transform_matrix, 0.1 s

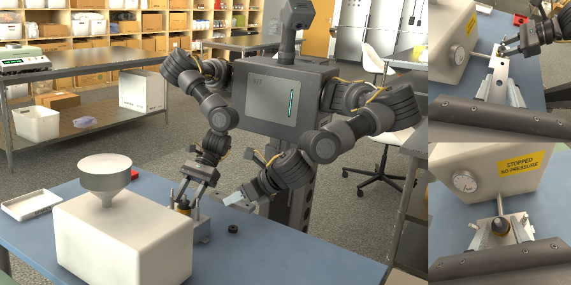R 617 0 943, 74 2 -67, 4 -100 0, 46. L 619 162 1011, 0 -77 -64, -100 0 0, 32. Base. Camera 1436 659 1516, -77 -53 -34, -58 81 5
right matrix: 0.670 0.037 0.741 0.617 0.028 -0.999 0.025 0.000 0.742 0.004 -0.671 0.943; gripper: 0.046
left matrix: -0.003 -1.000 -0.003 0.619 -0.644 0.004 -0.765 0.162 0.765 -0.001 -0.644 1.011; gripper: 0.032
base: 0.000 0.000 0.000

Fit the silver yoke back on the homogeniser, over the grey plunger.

right matrix: 0.670 0.037 0.742 0.608 0.028 -0.999 0.025 0.000 0.742 0.004 -0.670 0.949
left matrix: -0.004 -1.000 -0.003 0.619 -0.643 0.004 -0.766 0.163 0.766 -0.001 -0.643 1.012; gripper: 0.000
